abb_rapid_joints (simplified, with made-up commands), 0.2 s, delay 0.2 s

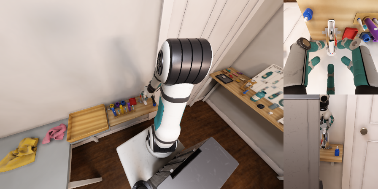R joints 30 6 142 51 11 -104, 446 -183 223, 43 -8 -90, 82 44 35, 58, tips 0 -37 147, 35 -11 146, 22 30 147, -22 30 147, -35 -11 146. Torso joints 759. Camera 6 146 900, 54 -33 -78, -53 -85 0
MoveAbsJ [30.4,6.1,142.2,50.5,11.2,-103.8], v10, fine, tool0;
g_MoveTo 57.7;
Set_thumb [0.0,-37.0,147.0];
Set_index [34.7,-11.2,146.4];
Set_middle [21.6,29.7,146.7];
Set_ring [-21.6,29.7,146.7];
Set_little [-34.7,-11.2,146.4];
Set_torso [759.0];

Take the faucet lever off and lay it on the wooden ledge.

MoveAbsJ [30.1,6.6,140.6,42.7,12.5,-95.5], v200, fine, tool0;
g_MoveTo 58.1;
Set_index [34.7,-11.1,146.8];
Set_middle [21.3,29.6,146.8];
Set_ring [-21.3,29.6,146.8];
Set_little [-34.7,-11.1,146.8];
